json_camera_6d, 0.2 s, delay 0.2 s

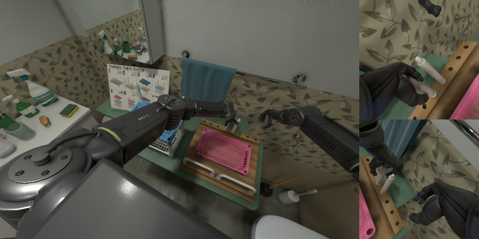R 425 20 661, 0 62 79, 2 -79 62, 29, tips 12 18 105, 20 60 105, 5 60 106, -8 34 55, -18 33 50. L 285 19 770, 0 62 78, -66 59 -47, 29, tips 12 -18 104, 20 -60 105, 6 -60 106, -8 -34 55, -18 -33 50. Base. Head 28 52. Camera 707, 0 -62 -79
{"right": {"position": [0.425, 0.020, 0.661], "rotation": [-1.000, -0.014, 0.011, 0.018, -0.787, 0.617], "gripper": 0.029, "thumb": [0.012, 0.018, 0.105], "index": [0.020, 0.060, 0.105], "middle": [0.005, 0.060, 0.106], "ring": [-0.008, 0.034, 0.055], "little": [-0.018, 0.033, 0.050]}, "left": {"position": [0.285, 0.019, 0.770], "rotation": [0.753, 0.513, -0.413, -0.658, 0.590, -0.468], "gripper": 0.029, "thumb": [0.012, -0.018, 0.104], "index": [0.020, -0.060, 0.105], "middle": [0.006, -0.060, 0.106], "ring": [-0.008, -0.034, 0.055], "little": [-0.018, -0.033, 0.050]}, "base": [0.000, 0.000, 0.000], "head": [0.495, 0.902]}

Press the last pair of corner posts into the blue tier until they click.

{"right": {"position": [0.425, 0.020, 0.661], "rotation": [-1.000, -0.014, 0.011, 0.018, -0.787, 0.617], "gripper": 0.029, "thumb": [0.013, 0.018, 0.105], "index": [0.020, 0.061, 0.105], "middle": [0.006, 0.060, 0.106], "ring": [-0.008, 0.034, 0.055], "little": [-0.017, 0.033, 0.050]}, "left": {"position": [0.284, 0.023, 0.776], "rotation": [0.753, 0.514, -0.410, -0.657, 0.593, -0.465], "gripper": 0.029, "thumb": [0.012, -0.019, 0.104], "index": [0.020, -0.060, 0.105], "middle": [0.006, -0.060, 0.106], "ring": [-0.008, -0.034, 0.055], "little": [-0.018, -0.033, 0.049]}, "base": [0.000, 0.000, 0.000], "head": [0.495, 0.902]}
